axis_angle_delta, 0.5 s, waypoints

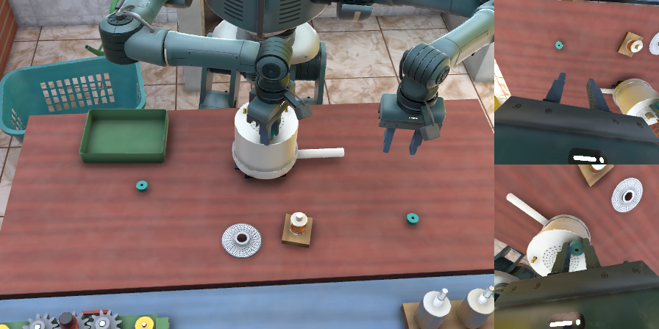R 405 45 173, 0 0 -100, 88 -47 0, 25. L 455 305 226, 0 1 -100, -1 -100 -1, 41. Base. Camera 1194 72 1053, -62 -6 -78, -11 99 1

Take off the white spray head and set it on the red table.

right position: -0.2 0.0 0.5; rotation: 0.00 -0.04 1.00 2.9; gripper: 1.7
left position: 0.0 0.0 0.0
base: 0.0 0.0 0.0
